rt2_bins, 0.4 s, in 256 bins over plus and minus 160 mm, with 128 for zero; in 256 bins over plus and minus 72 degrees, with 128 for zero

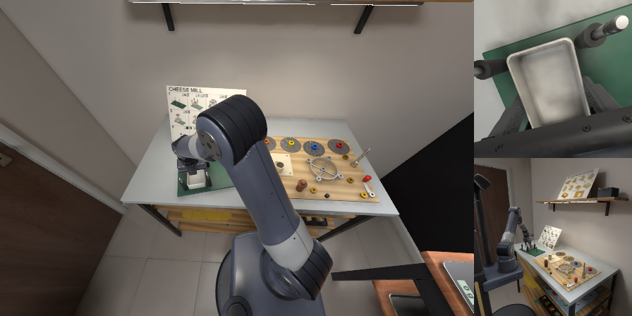R 418 363 46, 14 5 -99, 23 -97 -1, 82. Base. Camera 16 157 680, 62 2 -78, 3 -100 0

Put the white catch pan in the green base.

0 128 128 127 128 128 128 29 128 128 128
